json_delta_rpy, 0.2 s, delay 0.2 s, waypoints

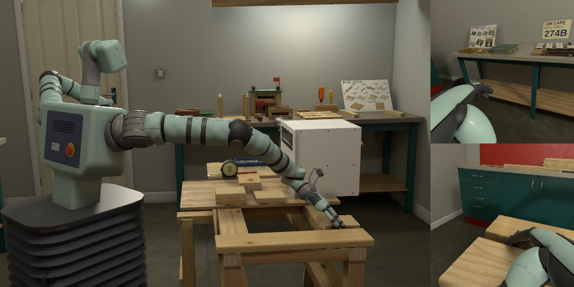R 513 -691 800, 45 -46 -76, -71 -70 0, 81, tips 13 -5 104, 17 93 102, 3 93 103. L 332 579 981, -1 62 -79, 100 1 0, 81, tips 13 31 89, 17 -110 90, 3 -111 91. Base. Camera -740 -1316 1337, 72 66 -20, 67 -74 -3

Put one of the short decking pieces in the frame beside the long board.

{"right": {"position": {"x": 0.0, "y": -0.1, "z": 0.7}, "rotation": {"roll": 0.0, "pitch": 0.1, "yaw": 0.4}, "thumb": {"thumb_x": 0.2, "thumb_y": -1.7, "thumb_z": -0.1}, "index": {"index_x": -0.1, "index_y": 1.7, "index_z": -1.1}, "middle": {"middle_x": 0.0, "middle_y": 1.4, "middle_z": -1.0}}, "left": {"position": {"x": -0.1, "y": -0.1, "z": 0.0}, "rotation": {"roll": -0.1, "pitch": 0.0, "yaw": 0.0}, "thumb": {"thumb_x": 0.1, "thumb_y": 0.2, "thumb_z": -0.2}}, "base": {"forward": -0.1, "left": -0.1, "turn_left": 0.0}}
